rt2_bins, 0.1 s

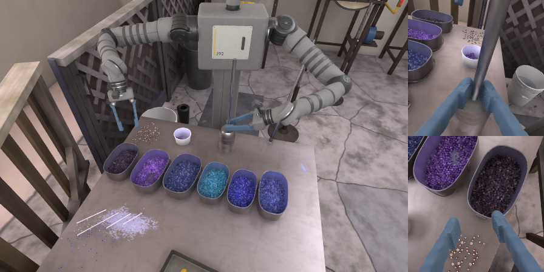R 445 -447 147, 38 14 -91, 34 -94 0, 50. L 421 -4 144, -19 -87 -46, -98 21 1, 13. Camera 1236 -92 874, -71 -2 -70, -3 100 1

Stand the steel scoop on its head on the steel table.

0 128 128 128 128 128 128 152 128 128 128 128 128 128 153
